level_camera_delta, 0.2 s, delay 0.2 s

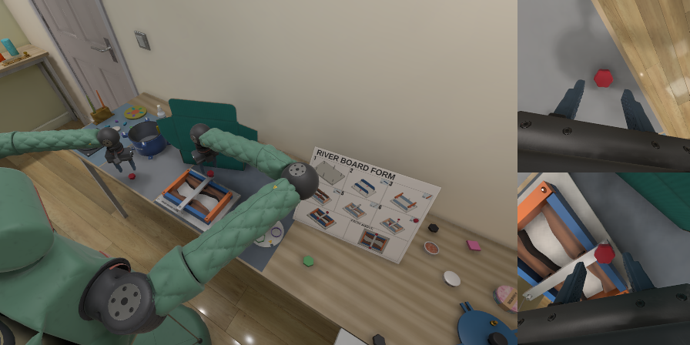R -245 905 832, 1 100 0, 81 -1 59, 55. L -673 962 879, 1 100 0, -98 1 -19, 55. Base. Camera 1039, -1 75 66, 100 1 0

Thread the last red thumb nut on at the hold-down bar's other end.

R502520501 L500514501500505500500 B500500500
